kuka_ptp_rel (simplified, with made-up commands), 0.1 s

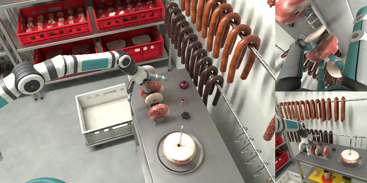R joints 7 70 41 -12 43 -65, 897 -130 128, 41 -19 -89, 42 91 0, 46, tips 0 -31 146, 113 -37 129, 18 25 146, -18 25 146, -113 -37 129. Torso joints 798. Base. Camera 350 -848 1163, 36 53 -77, 78 -62 -6

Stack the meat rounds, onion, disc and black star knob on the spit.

GRIP(40.5)
SET_thumb({thumb_x 0.0, thumb_y 3.0, thumb_z 0.0})
SET_middle({middle_x -1.5, middle_y -2.6, middle_z 0.0})
SET_ring({ring_x 2.1, ring_y -2.5, ring_z 0.0})
